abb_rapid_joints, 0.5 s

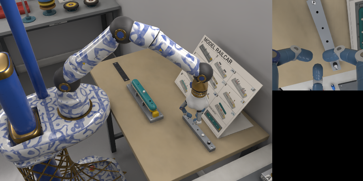R joints 26 41 -13 82 10 58 10, 506 -299 96, -1 1 -100, 64 -77 -1, 20, tips 0 -18 132, 15 9 132, -15 9 133. Torso joints 581. Base. Camera -10 -893 950, 29 68 -67, 91 -42 -3
MoveAbsJ [25.7,41.5,-12.6,81.9,9.8,58.5,10.0], vmax, fine, tool0;
g_MoveTo 19.6;
Set_thumb [0.0,-17.8,132.2];
Set_index [15.2,9.0,132.3];
Set_middle [-15.4,9.2,132.5];
Set_torso [580.7];
Set_base [0.0,0.0,0.0];

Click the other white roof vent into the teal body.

MoveAbsJ [29.1,53.8,-13.9,69.0,12.9,58.6,15.9], vmax, fine, tool0;
g_MoveTo 19.8;
Set_thumb [0.0,-17.9,132.3];
Set_index [15.3,9.1,132.2];
Set_middle [-15.4,9.3,132.4];
Set_base [0.0,-0.2,0.0];
